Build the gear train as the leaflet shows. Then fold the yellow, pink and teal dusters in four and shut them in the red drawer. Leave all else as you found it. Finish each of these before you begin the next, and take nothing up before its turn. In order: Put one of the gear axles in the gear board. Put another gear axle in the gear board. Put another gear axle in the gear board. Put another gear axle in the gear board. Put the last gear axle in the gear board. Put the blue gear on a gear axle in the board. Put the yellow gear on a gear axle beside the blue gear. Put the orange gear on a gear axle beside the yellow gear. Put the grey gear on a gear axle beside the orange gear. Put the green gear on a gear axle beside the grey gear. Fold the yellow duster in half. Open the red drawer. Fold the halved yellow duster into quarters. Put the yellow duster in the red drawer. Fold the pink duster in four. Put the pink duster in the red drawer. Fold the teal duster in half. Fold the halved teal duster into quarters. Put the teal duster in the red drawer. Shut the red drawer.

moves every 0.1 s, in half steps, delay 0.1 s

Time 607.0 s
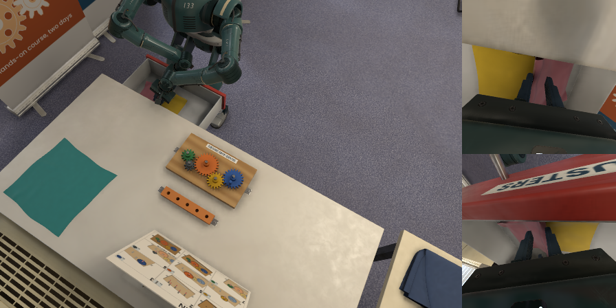C564 R438812485454589493580537453030e397727499 L427813463462592508420463547030e511725443

R519500487498500498507 L519500489500500500507
R523500488 L523500488498500498500
R523498486498500498504e514512497 L525498486498500498504e520488502
R523494486498500496500e508510499 L523494486498500496500
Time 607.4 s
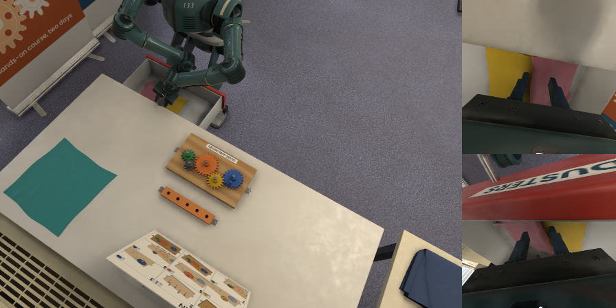C564 R443812483455589492580536453044e400728499 L431813461463593508420464548043e515725443

R523490486496500494500e502502500 L523488486496500494500
R523482486493500491500 L523482486493500489500
R523474486491500487500 L523476486491500487500
R519470487491500485500 L521472488491500485500
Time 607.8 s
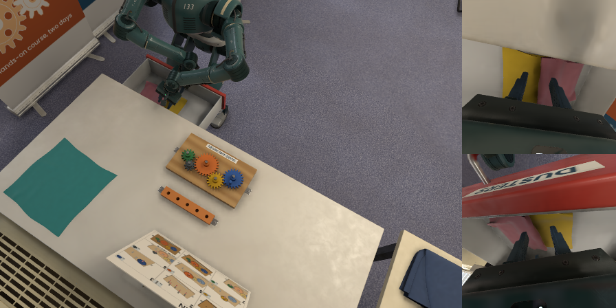C564 R448809480460591489582530451044e402729499 L436809458468595504418470548044e518721443

R515466491491500485500 L517466491493500485500
R502456498493500487500 L502454500493500487500e481458507
R490444505493500489500 L489446507493500487500
R481440511493500489500 L481440513493500487500
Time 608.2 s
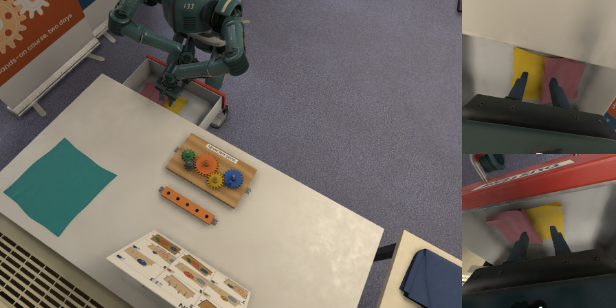C564 R449800478469594484584519450044e397724500 L438801457477597499415481550044e517714445

R479440514493500489500 L479440514493500487500
R473438518495500490500 L473438516493500489500
R466438519495500490500 L466440519495500490500
R458440523495500492500 L460440523497500492500
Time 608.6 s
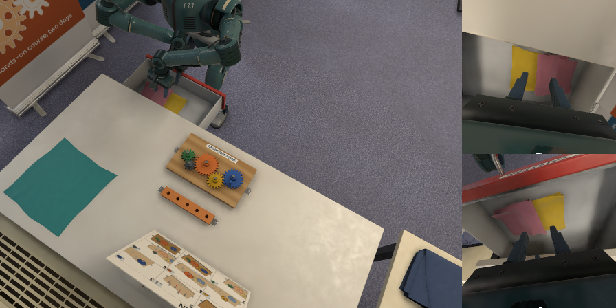C564 R444788482477595479586509449044e387716504 L433788460485599494414490550044e509706447

R456440527496500494500 L456440527497500492500
R456440527496500494500 L456440529495500492500
R456442525496500494500 L456444527494500494500
R462454521496500496500 L464454521496500496500e460472525
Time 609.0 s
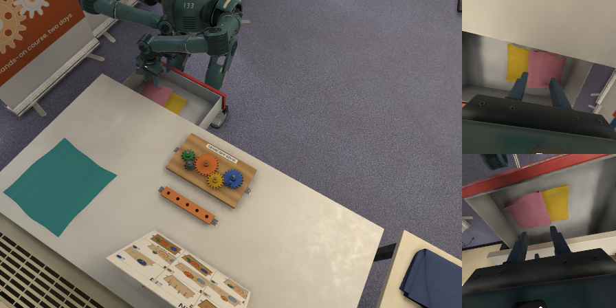C564 R435775487483595476586503449044e373709512 L424775465492599491414498551044e499699451

R473468516498500496500 L475466516498500496500
R487482509 L487482509
R496494502
hold
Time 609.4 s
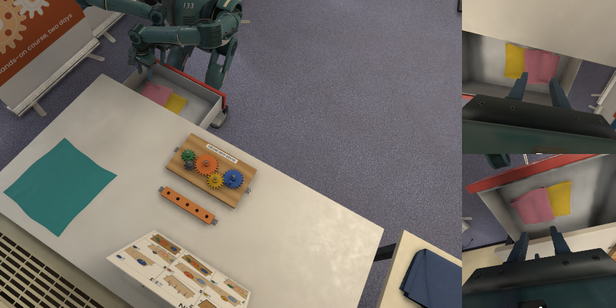C564 R430769490485596475586500449044e365707519 L419769468494599490414500550044e492694455

hold
R498500500500504500500 L500500494
R496502500500508498500 L503498488
R492504501500516496500 L506494476498500502500
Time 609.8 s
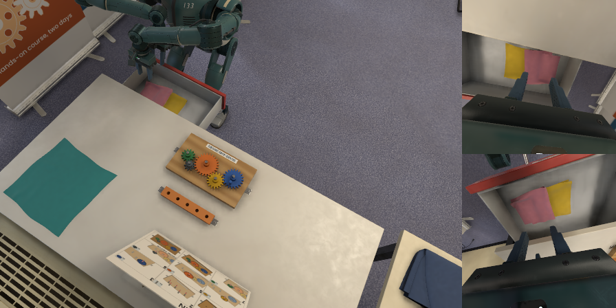C564 R430769489485596475585500448044e365707519 L419769467494599490414500551044e492694455

R488504501498522494504 L506490468496500502500
R484504503499528492500 L509488459494500502500
R484506503499532490504 L510488453494500504500
R482506503501534488500 L510486449494500504500
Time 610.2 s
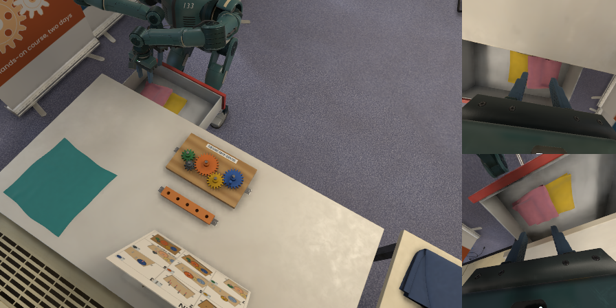C564 R427770490486596477575495434050e363707520 L421767460493599487414501551044e496694454

R482506503501534488500 L512486451494500504500
R482506503499532490500 L512486453494500502500
R482506503499532490505 L510488451492500501500
R482506501501534490500 L510488449492500503500
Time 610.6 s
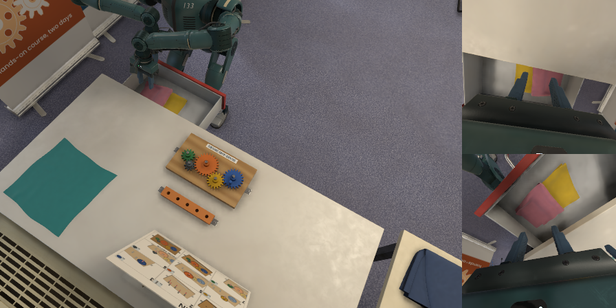C564 R424771490488597480556490418054e359710523 L423764450491598482414501551044e501695453

R482508501501534492500 L510488451494500506500
R482512499500534494500 L508492450492502505500
R480516496502534496504 L504496450490502505500
R477518492504534500500 L500500450489502507500
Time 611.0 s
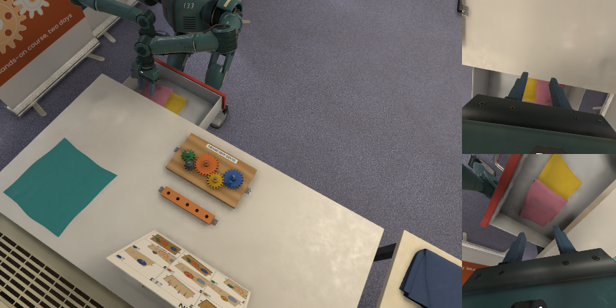C564 R420773490489598483533488406058e356712526 L425763439487596477414501551044e506695452

R477520490506534502500 L500502448489502509500e514502497
R479522492506534502500 L500504448487502509500
R479524492506536502504 L498502450485502509500
R477524490506536504500 L498504450487502509500
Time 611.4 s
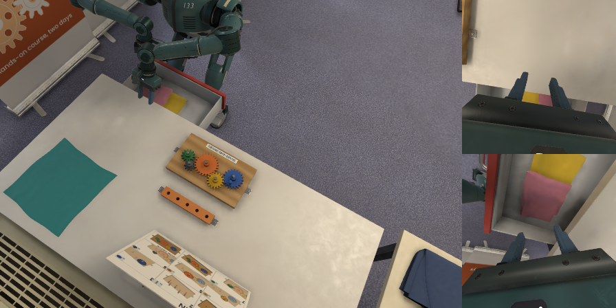C564 R415777488484598491509492401062e356714525 L425763428481593469415501553044e509696451

R477524490506534504500 L498502450487502509500
R477524490506534504500 L500504450487504509500
R479524490506534502504 L500502450487504509500
R481522490506534502500 L500502450487502509500
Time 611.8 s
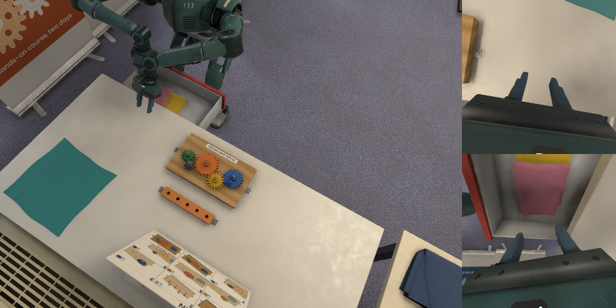C564 R410783486480598500483496402066e356716524 L425764418475589461416500555044e511699450

R479522492506534504500 L498502454487502507500
R479526492506532504500 L499504462489502507500
R480528494504530502503 L500502470494502506500
R482534497504524502500 L499500482496500504500
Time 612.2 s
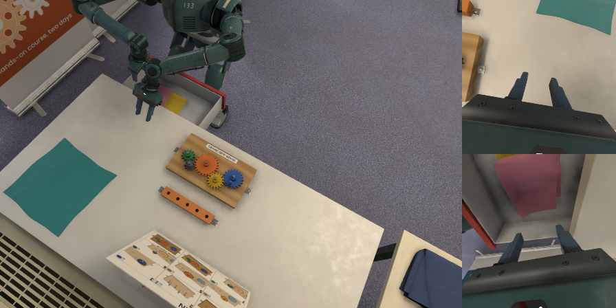C564 R406788485478597509460499408070e357719522 L425764409470584454417500556044e513701449

R484540499502518502500 L499500492
R488548501e500516498
R490552501500504500500e498518500 L500500498e500496502
R490554503
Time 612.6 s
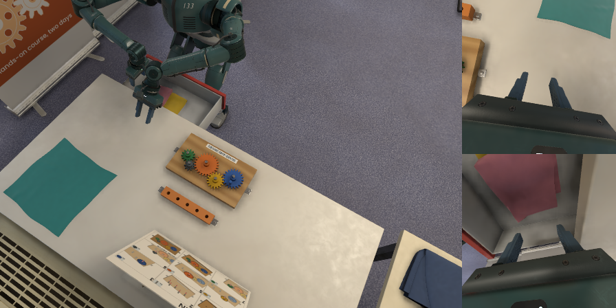C564 R403797484479597512450500413070e357723522 L425765407469583453417500556044e514702448

R490554505
R492554505
R492554505
R494550504
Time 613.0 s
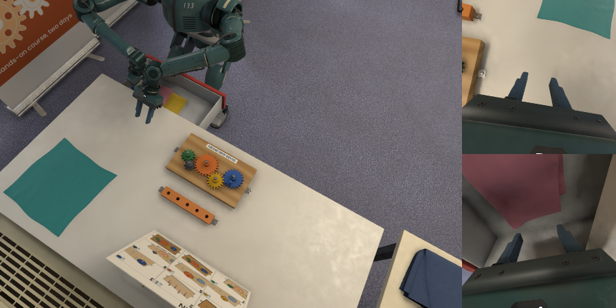C564 R401808485479597513450501414070e356729522 L425764407469583453417500556044e513701449

R494544504
R498536502
R498532500
R500526500500500502500
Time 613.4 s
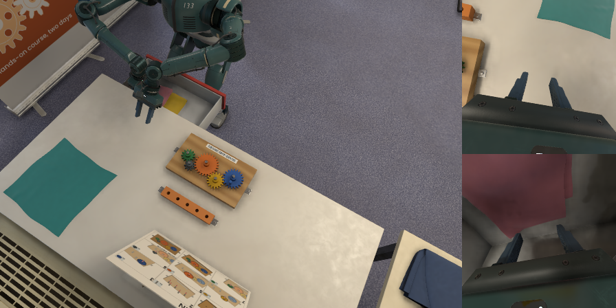C564 R400817486479597513450500413070e356734522 L425764407469583453417500556044e513701449

R500520500
R500514500
R500510500
hold
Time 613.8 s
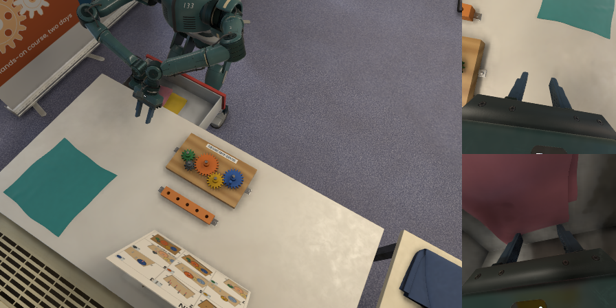C564 R400821486478597513450500413070e357737521 L425764407469583453417500556044e513701449

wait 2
R500500500
R500502500
R500504500
R500506500
R502508498
